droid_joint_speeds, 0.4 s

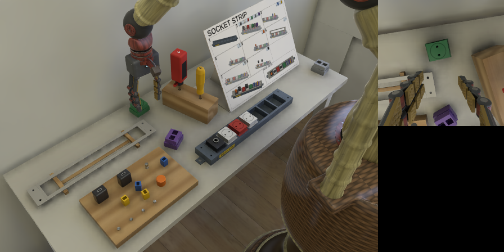R joints -35 39 27 73 0 40 24, 581 380 96, 0 0 -100, 18 -98 0, 66. Torso joints 260. Base. Camera -268 649 879, 62 -31 -72, -44 -90 0

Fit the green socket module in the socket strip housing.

[0.06, 0.31, -0.14, -0.35, 0.02, 0.19, -0.47, 0.50, 0.000, 0.000, 0.000, 0.000]
